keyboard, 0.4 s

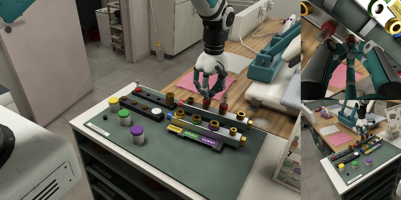R 186 416 649, 0 100 0, -65 0 76, 8, tips 0 -13 145, 12 -3 146, 7 10 146, -7 9 146, -11 -4 145. Base. Camera 538, -2 56 83, 100 3 0

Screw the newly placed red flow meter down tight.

> f1 e46 z10
